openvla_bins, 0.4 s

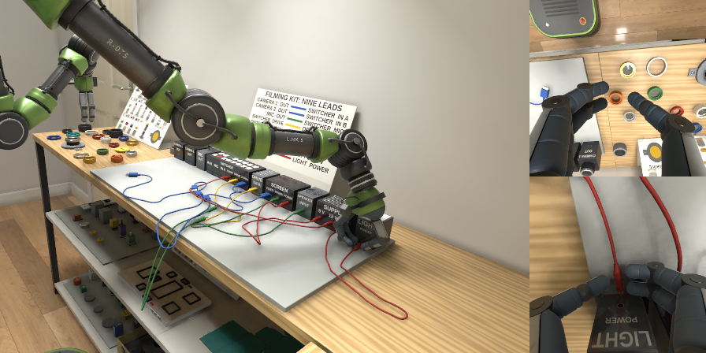R 218 168 884, -8 94 32, -71 -28 64, 17, tips 0 -18 129, 12 17 130, -12 17 131. L -613 -207 1289, -8 94 33, -56 -32 77, 24, tips 0 21 146, 12 -19 147, -12 -20 147. Base. Camera 447, 7 -94 -33

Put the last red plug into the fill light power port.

127 130 129 128 128 128 37 128 127 129 128 128 128 128 128 128 128 128 128 128 128 128 49 128 128 128 128 128 128 128 128 128 128 128 128
